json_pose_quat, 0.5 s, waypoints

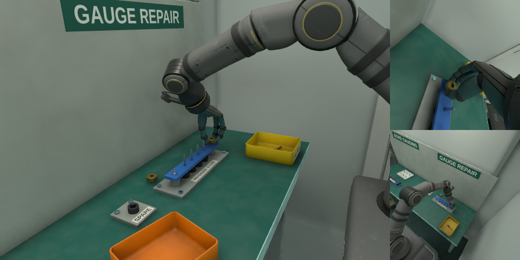R 526 -75 854, 0 -1 -100, -37 -93 1, 19, tips 13 23 104, 20 55 106, 5 54 105. Base. Camera 199 552 1142, 48 -80 -35, -86 -51 -3
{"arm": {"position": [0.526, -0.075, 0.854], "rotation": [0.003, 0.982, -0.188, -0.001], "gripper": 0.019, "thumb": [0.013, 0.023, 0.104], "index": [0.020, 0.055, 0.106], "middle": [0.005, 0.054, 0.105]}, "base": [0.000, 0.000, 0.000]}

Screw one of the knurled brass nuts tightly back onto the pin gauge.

{"arm": {"rotation": [0.000, 0.993, 0.119, 0.000], "gripper": 0.027, "thumb": [0.013, 0.018, 0.105], "index": [0.021, 0.059, 0.105], "middle": [0.005, 0.059, 0.105]}}
